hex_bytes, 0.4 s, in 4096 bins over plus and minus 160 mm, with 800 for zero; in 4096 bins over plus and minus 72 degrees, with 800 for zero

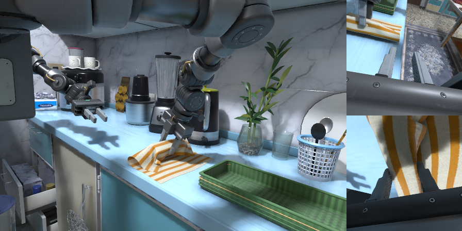R -10 250 737, -31 90 30, 64 44 -64, 46. L -262 172 778, 67 31 -67, -70 -1 -71, 31. Camera 297, 1 19 98, 100 -5 0

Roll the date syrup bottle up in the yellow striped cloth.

80183480AAAB8097F5B3E8008007FF800800800B81
